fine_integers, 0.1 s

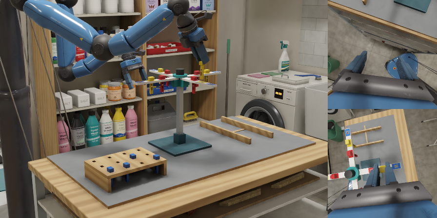R 752 -224 383, 36 33 -87, 68 -73 1, 19. L 422 197 196, 36 -16 -92, -60 -80 -9, 84. Base. Camera 843 -1802 612, -14 96 -26, 99 15 0
75163,-22406,38318,-26743,-10537,-7087,1888,42236,19710,19637,28768,-9874,6179,8438,0,0,0

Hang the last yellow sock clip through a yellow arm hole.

75272,-22270,37842,-26727,-10528,-7163,888,42185,19633,19681,28770,-9879,6180,8438,2,23,1
